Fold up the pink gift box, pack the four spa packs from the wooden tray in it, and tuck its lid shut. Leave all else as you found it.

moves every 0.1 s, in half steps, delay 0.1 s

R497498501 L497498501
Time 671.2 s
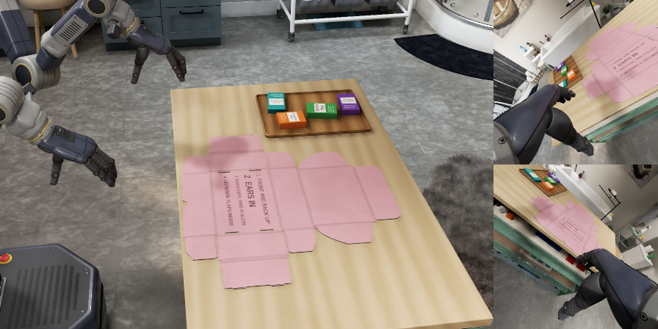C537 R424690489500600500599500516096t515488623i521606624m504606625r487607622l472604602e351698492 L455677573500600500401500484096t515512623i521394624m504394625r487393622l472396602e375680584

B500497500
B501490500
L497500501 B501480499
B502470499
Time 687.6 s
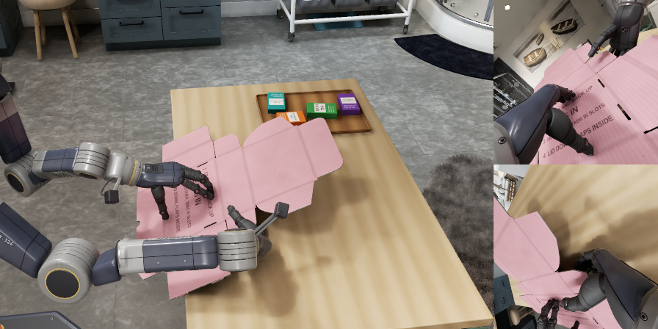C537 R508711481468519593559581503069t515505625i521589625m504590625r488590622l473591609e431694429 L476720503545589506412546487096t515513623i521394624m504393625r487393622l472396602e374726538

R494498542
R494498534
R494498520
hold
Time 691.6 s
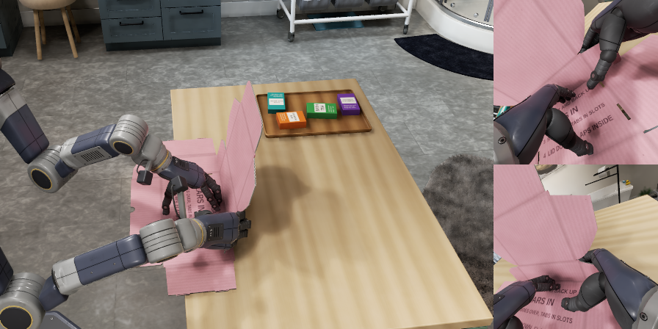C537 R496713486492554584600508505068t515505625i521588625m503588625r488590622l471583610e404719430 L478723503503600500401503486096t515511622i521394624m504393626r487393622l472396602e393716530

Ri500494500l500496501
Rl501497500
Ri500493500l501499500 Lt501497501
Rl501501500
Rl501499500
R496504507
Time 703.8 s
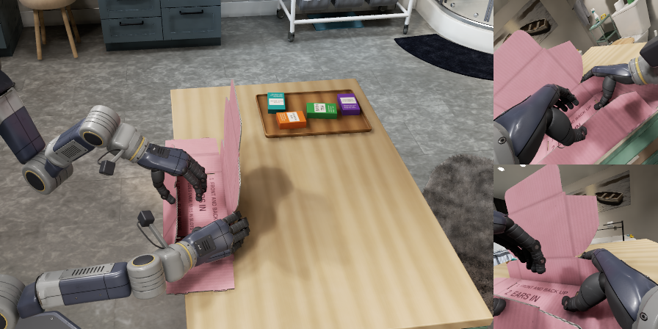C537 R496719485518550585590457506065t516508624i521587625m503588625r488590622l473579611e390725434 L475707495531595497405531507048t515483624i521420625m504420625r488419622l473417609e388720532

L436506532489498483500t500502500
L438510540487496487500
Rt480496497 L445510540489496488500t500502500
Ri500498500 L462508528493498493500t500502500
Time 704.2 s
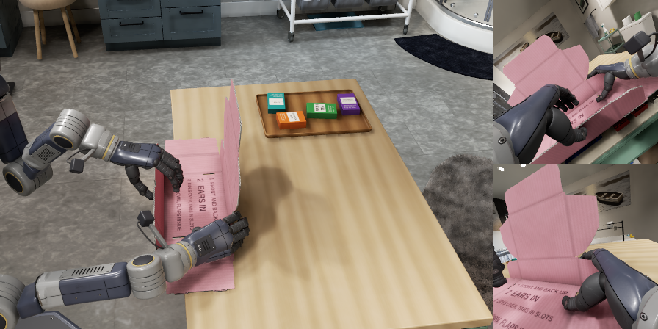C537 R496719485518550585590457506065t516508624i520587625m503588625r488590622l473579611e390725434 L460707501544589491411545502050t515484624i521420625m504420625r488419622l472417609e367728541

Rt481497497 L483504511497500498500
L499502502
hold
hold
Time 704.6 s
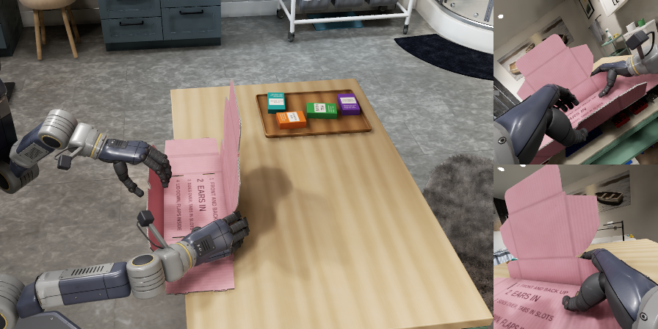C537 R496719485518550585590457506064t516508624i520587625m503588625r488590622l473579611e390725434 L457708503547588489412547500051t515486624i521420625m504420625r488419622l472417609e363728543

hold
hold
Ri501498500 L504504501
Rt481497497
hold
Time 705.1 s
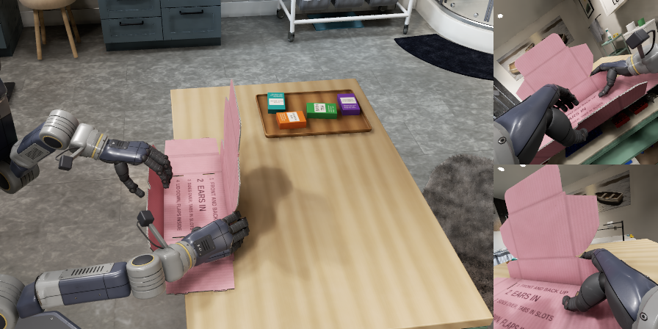C537 R496719485518550585590457506064t516508624i521587625m503588625r488590622l473579611e390725434 L457708504546588489412547500051t515486624i521420625m504420625r488419622l472417609e363728543

hold
Ri500498501 L503500528496500502500t500507500i500493500m500493500r500494500l500494500
Rt481498498 L508502558491500506500t500515500i500485500m500485500r500485500l500487497
L512502577488502511500t500520500i500484500m500480500r500481500l500485495
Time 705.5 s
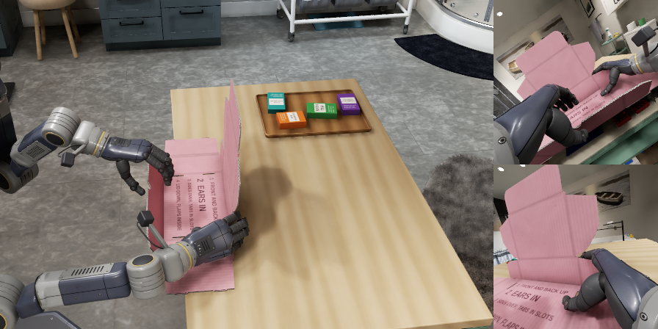C537 R496719485518550585590457506065t516508624i521588625m503588625r488590622l473579611e390725434 L458708509544589486411545499065t515493624i521412626m504413625r488412622l472410609e362728544

L513500585487502513500i500490500m500486500r500486500
Ri499497500 L512502587485502512500i500493500
L512504587485500512500l500498499
Rt481497497 L511506581485500512500
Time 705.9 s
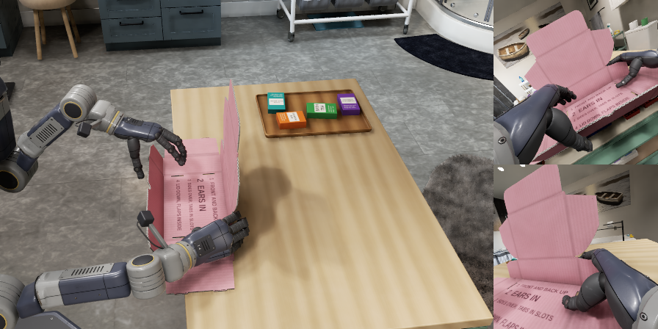C537 R496719485518550585590457506064t516509624i521587625m503588625r488590622l473579611e390725434 L460709528536590476407536495094t515508624i521399626m504399625r487399622l472400604e364728544

L509510573485500512500
L507514567485500512500
L504516563484500513500
Rt481496498 L506516552484498513500
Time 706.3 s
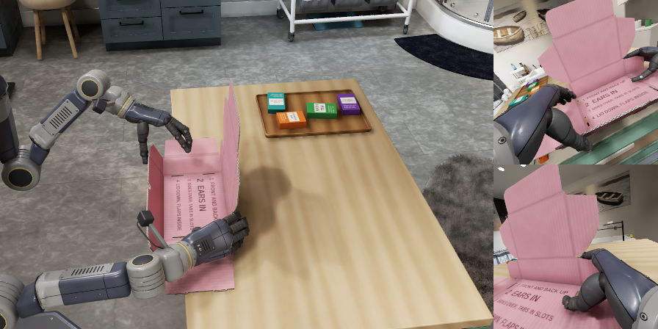C537 R496719485518550585590457506064t516508624i520587625m503588625r488590622l473579611e390725434 L461711541529590467404528493094t515508624i521399626m504399625r487398622l472399604e367728545

L511516541487496513500
L518512526491496513500
L523508515495494516500
Rt480496497i500498501 L527506506497494515500
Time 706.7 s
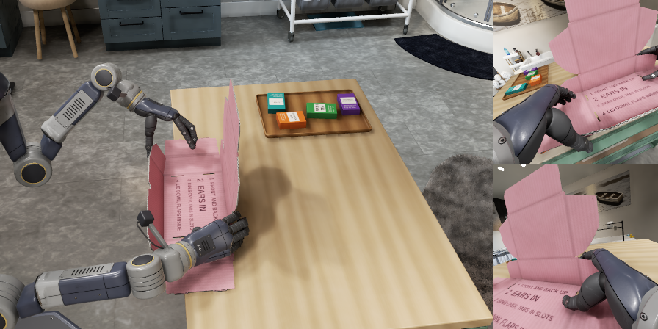C537 R496719485518550585590457506064t516509624i520587625m503588625r488590622l473579611e390725434 L463714549521589459402518488094t515508624i521399626m504399625r487398622l472399604e374726547

Rt480495497 L529506500500494514500
L528506490501494513500
L526506482500494512500t500498501
Rt480494497i500497500 L525506473498492511500
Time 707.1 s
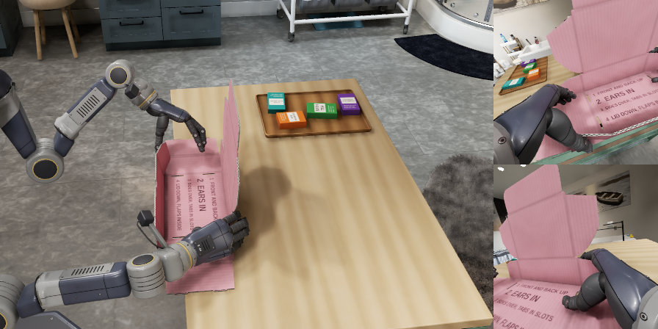C537 R496719485518550585590457506065t516508624i521588626m503588625r488590622l473579611e390725434 L469715548513590459402507483095t514509624i521399626m504399625r487398622l472399604e382723548

L522504467499492509500
Rt481494497 L520504470500494507500
Ri500498500 L518502483499498504500t502498501
Rt481493497 L512502508t505498501
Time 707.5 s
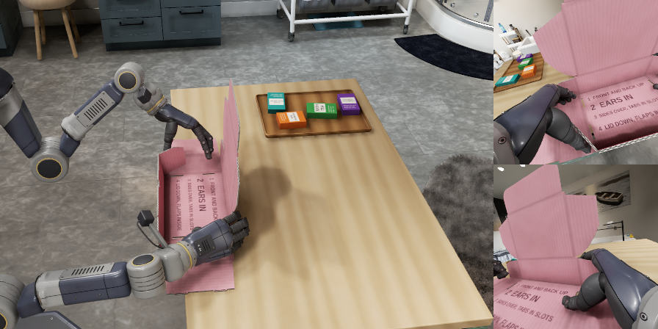C537 R496719485518550585590457506064t516508624i521587626m503588625r488590622l473579611e390725434 L473716542509591458402500479095t511508624i521399626m504399625r487398622l472399604e386722546

L507500533500498500500
L504498555t505496501
Rt481492497 L501496568
Rt482492497i500499500 L499496564t502498500
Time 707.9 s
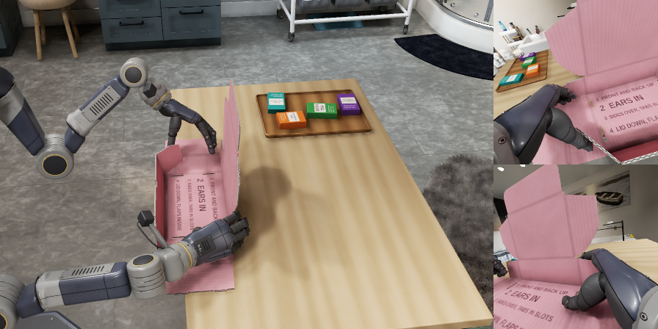C537 R496719485518550585590457506064t516508625i521587625m503588625r488590622l473579611e390725434 L475716550509590458402500479092t516506625i521399626m504399625r488398622l472399604e389720548

L498498551t499501500
Rt482492497 L497498529t498502500
hold
hold
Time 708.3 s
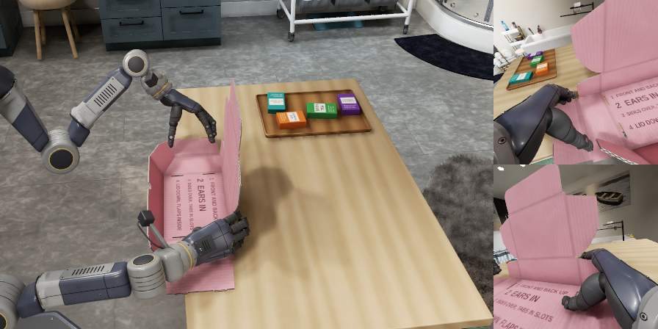C537 R496719485518550585590457506065t516508624i521587625m503588625r488590622l473579611e390725434 L474715560509590458402500478093t516507625i521399626m504399625r488398622l472399604e391719551

Ri499498500
Rt483492498
hold
Ri500499500
Rt483491497
hold
Rt483490497
hold
Rt484490497
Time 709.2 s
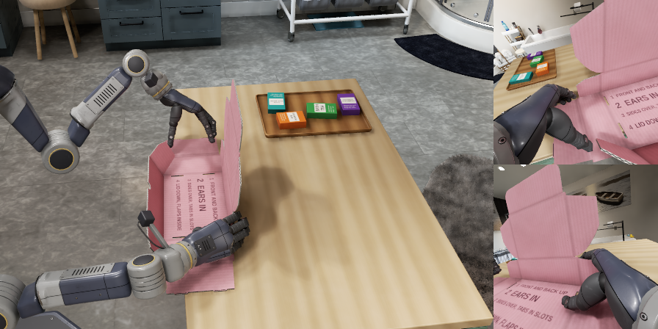C537 R496719485518550585590457506065t516508625i520587625m503588625r488590622l473579611e390725434 L474715560509590458402500478093t515507625i521399626m504399625r488398622l472399604e391719551

L508500505500502500500
Rt484490497 L525500516500506500500
L537500524500510500500
Rt484490497 L543500526500512500500
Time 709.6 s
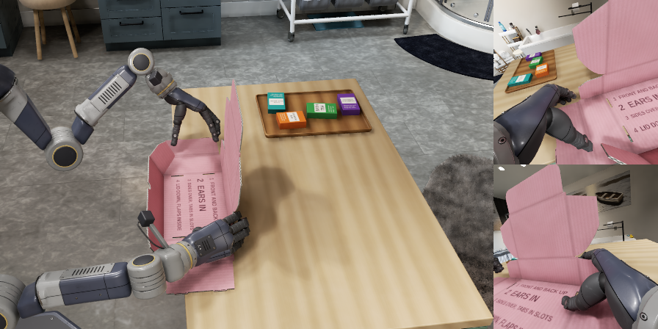C537 R496719485518550585590457506065t517508624i520587625m503588625r488590622l473579611e390725434 L478715562508590458402500482093t515507625i521399626m504399625r488398622l472399604e393718552

L541500515500518500500
L535500497500524500500
Rt484491497i500498500 L525500483500526500500
Rt484492497 L514498475501524498500
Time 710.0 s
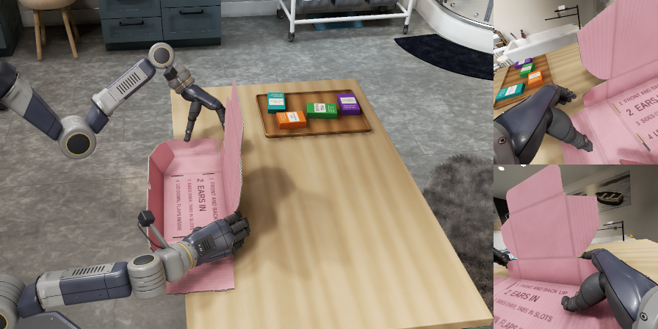C537 R497719485518550585590457506066t517507624i520587625m503588625r488590622l473579611e390725434 L486715563501590457400499497093t515507625i521399626m504399625r488398622l472399604e401711557

L496498473501518498500
Rt484494498i500499501 L475500479500510500500
Rt484495498 L460500484500504500500
L453500484500502500500
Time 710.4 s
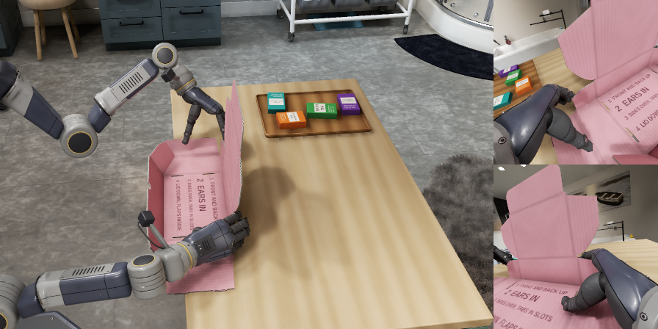C537 R497719485518550585590457506066t517507624i521588625m503588625r488590622l473579611e390725434 L483715559496591458400500508093t515507625i521399626m504399625r487398622l472399604e402710557

Ri500497500 L455502480
Rt483495497 L468502476499498502500
Rt483496497i500497500 L479502470499492502500
L488502463500484500500
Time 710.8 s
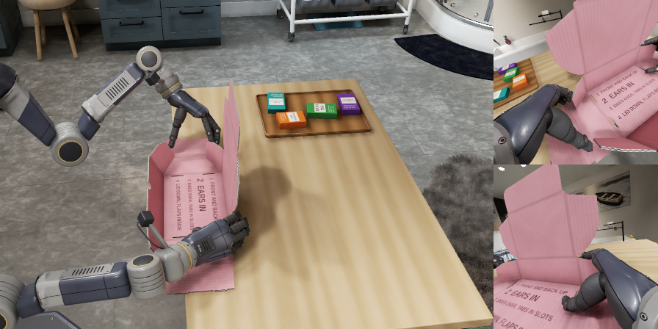C537 R496719485518550585590457506065t517507623i521587625m503588625r488590622l473579611e390725434 L475715554497590457400500507094t515507625i521398625m504399625r488398622l472399604e396715554

Rt484498498 L492502461500480500500i501501500
Rt484499498 L496502462499484497500
Rt484500498 L498500463499488494500i501501500
Rt484500498 L503500463500492493500
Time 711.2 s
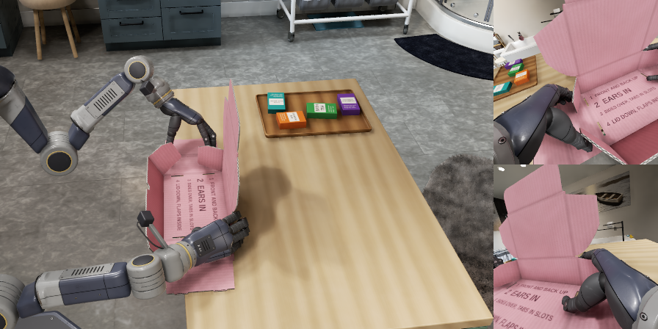C537 R496719485518550585590457506065t516508623i521588625m503588625r488590622l473579611e390726434 L474715545505590457400502493093t515507624i520400625m504399625r488398622l472399604e390720549

Rt484501498 L505500460501494491500
L505500456
Rt484501499i499497501 L504500450501500496500t502500500
L505500448501502496500t503500500i502499500
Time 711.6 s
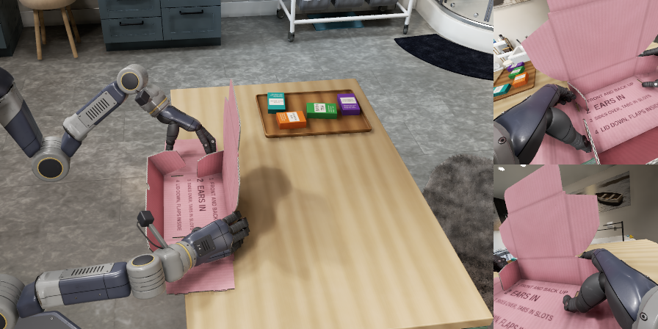C537 R496719485518550585590457506064t515510623i521588625m503588625r488590622l473579611e390725434 L475715537510590458401506490094t512508624i520400625m504399625r488398622l472399604e386722546

Rt485500499i499496500 L505502456501502496500t505500500
Rt485499499 L503502473t505500500i502498500
Lt504501500
Rt485498499 L501500503
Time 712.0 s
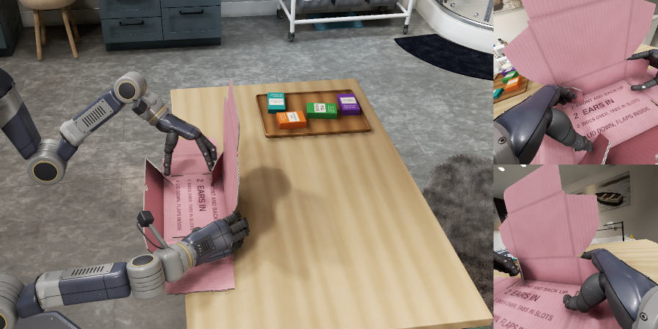C537 R496719485518550585590457506062t515511624i520587625m503588625r488590622l473579611e390725434 L475715531511590458401508491093t516507624i522399626m504399625r488398622l472399604e385722544

Rt485497499 L498502521499500497500i500499499
Rt485496499 L496504546501500496500
L495504566502502497500t499501499
Rt484495498 L493506579502504497500i499498499
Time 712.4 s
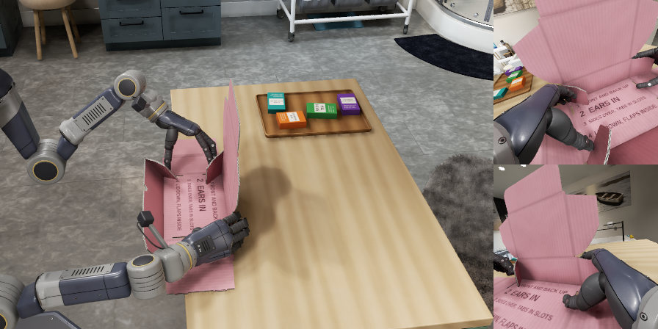C537 R496719485518550585590457506061t516511624i520586625m503588625r488590622l473579611e390725434 L475716539513590459401511492093t517507624i522399625m504399625r488398622l472399604e385722546

Rt484494498 L492506578502504494500t498500500i499499500
Rt484493498i500498501 L492504567i499500500
Rt484493498 L495504547501502498500i500501501e507498504
Rt484492498 L498502521t499500500
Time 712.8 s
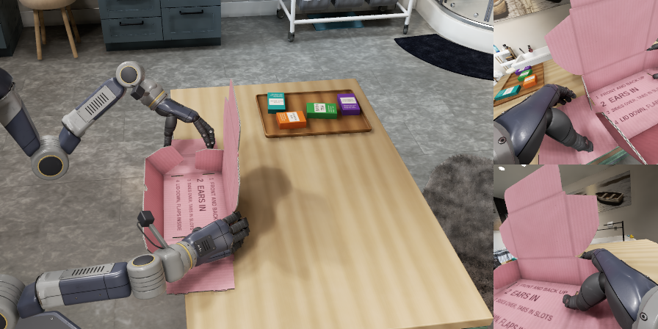C537 R496719485518550585590457506062t515510624i521587626m503588625r488590622l473579611e390725434 L473717554515590459401514494094t516508624i521398625m504399625r488398622l472399604e385722549

Rt484492498
Rt484491498
hold
Rt484490497 L489498510496498499500
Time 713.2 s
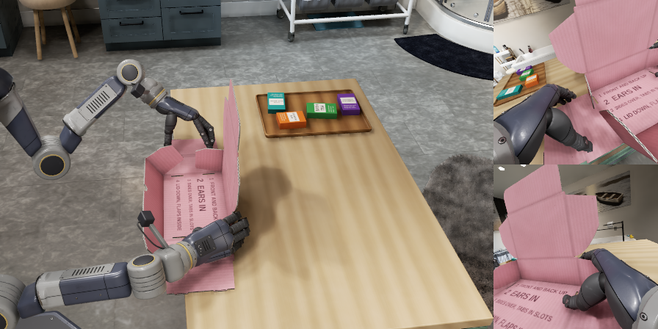C537 R497719485518550585590457506063t515510625i521587626m503588625r488590622l473579611e390725434 L473717554515590459401514495094t515508624i521399626m504399625r488398622l472399604e385722549

Rt484489497i499498500 L469496525486494500500
L452494540477490502500
Rt485489497 L443492546470490502500
Ri500498499 L439494549467490502500
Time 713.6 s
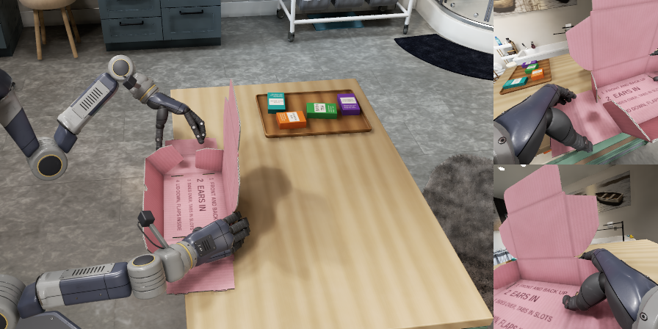C537 R497719485518550585590457506063t515509624i520587626m503588625r488590622l473579611e390725434 L466716560517585449402512488094t515508624i521399626m504399625r488398622l472399604e382723550

L437498549467490502500
L438506548466488501500
Rt486490498i500499500 L444514542465488499500
Rt486491498 L449522538466486497500
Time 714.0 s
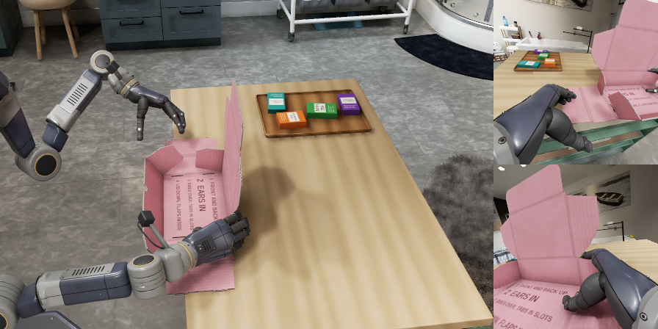C537 R497719485518550585590457506063t516509624i520586625m503588625r488590622l473579611e390725434 L452715569522569431403508476094t515508624i521399626m504399625r488398622l472399604e376725551

Ri500500501 L453530536467486495500
L459536530472488496500
Rt486491498 L469542522478490497500
L482548510487494498500
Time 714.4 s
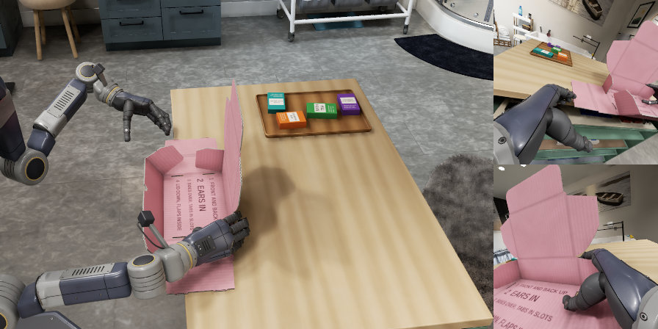C537 R497719485518550585590457506064t516509624i521588625m503588625r488590622l473579611e390725434 L443721576532551420406504466094t515508624i521399626m504399625r488398622l472399604e367728548

L496552499494498498500
Rt486492498 L505546489
Ri500497500 L510536478
L510520471500498500500
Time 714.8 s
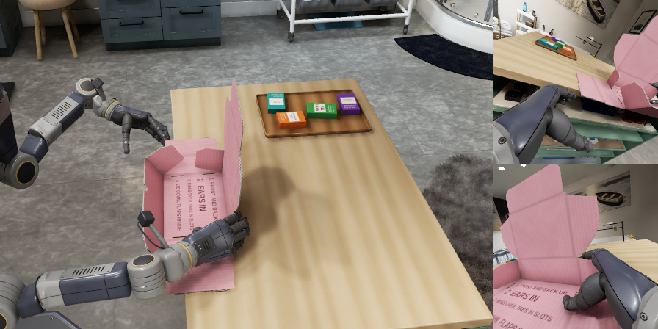C537 R497719485518550585590457506064t516509624i521588625m503588625r488590622l473579611e390725434 L442731575533547418407504464094t515508624i521399626m504399625r488398622l472399604e362729546

Rt487492498 L508502467
Rt487493498 L504484469
L501470477501500498500
L501460484
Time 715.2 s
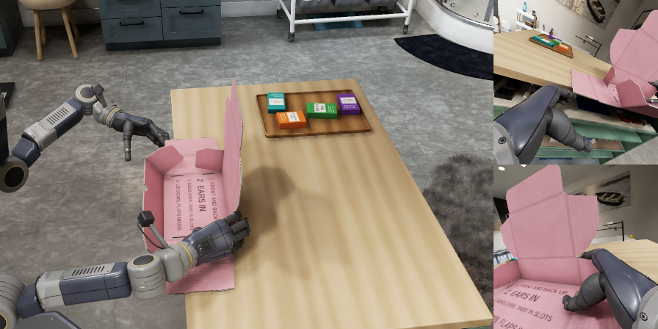C537 R497719485518550585590457506064t516509623i521587625m503588625r488590622l473579611e390725434 L444731569534547418407504463094t515508624i521399626m504399625r488398622l472399604e356729543

Ri500497501 L503454488502500497500
Rt487494498 L509452487506500494500
L515452481513496494500
Rt487495498 L520454473520492494500i500500499
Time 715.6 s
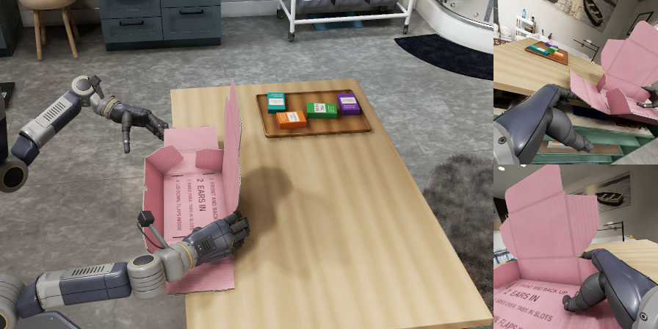C537 R497719485518550584590457506064t516509623i521588626m503588625r488590622l473579611e390726434 L446720565537550422408509462094t515508624i521399626m504399625r488398622l472399604e356729543

L522460467528490494500
Ri499496500 L521464464532488492500i500499499
L521470461533486490500
Rt487496499 L519476460531484489500
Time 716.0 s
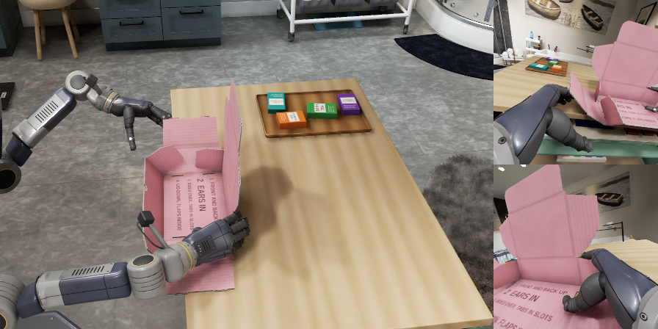C537 R497719485519550585590456506064t516509623i521587625m503588625r488590622l473579611e390726434 L450713559545562436412521458094t515508624i520399625m504399625r488398622l472399604e352729543

L516480458529482488500i501499500
L514486457529480488500
Rt487496499 L513490458528480490500
L509492461525482490500
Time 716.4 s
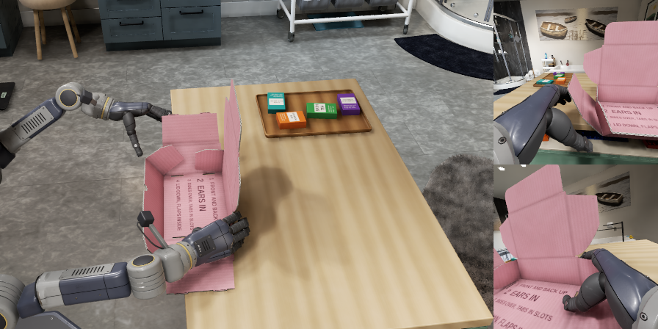C537 R496719485519550584590456506063t516509623i521587625m503588625r488590622l473579611e390726434 L454709550559571461422539452094t515508624i521398625m504399625r488398622l472399604e340728544

Rt487496499 L505496463521486490500i501501501
L503500466518488495500
L503500471516488498500i501502501
L504496476513488499500i501503501
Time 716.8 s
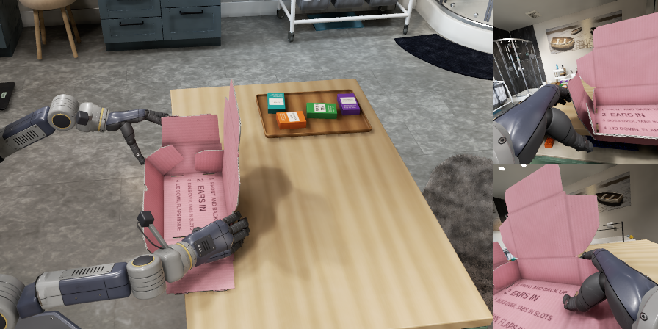C537 R496719485518550584590456506063t516510623i521587625m503588625r488590622l473579611e390726434 L456708543566572477429550451095t515508624i521397625m504399625r488398622l472399604e337727547

L508494481509490501500
L516490487507488504500
L522488493506488506500i500502500
L525486495507490504500
